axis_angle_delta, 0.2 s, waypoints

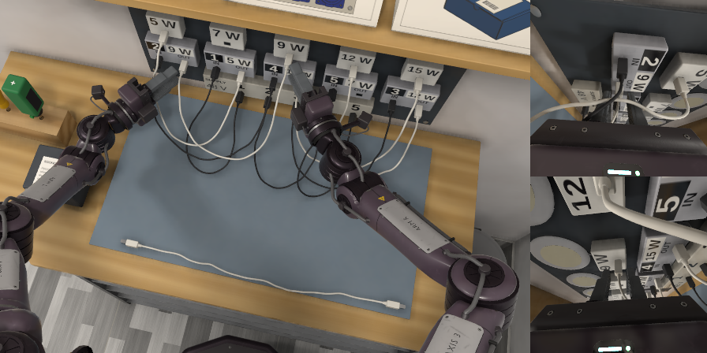R 725 -10 276, 82 57 -1, -1 0 -100, 27. L 722 262 174, 82 -57 0, 0 0 100, 27. Base. Camera 149 -68 1202, 35 7 -93, 21 -98 0

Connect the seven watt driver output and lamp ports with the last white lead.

right position: -3.6 -1.1 0.1; rotation: -0.78 -0.05 0.63 0.1
left position: -3.6 0.7 0.1; rotation: 0.06 0.11 -0.99 0.1
base: 0.0 0.0 0.0
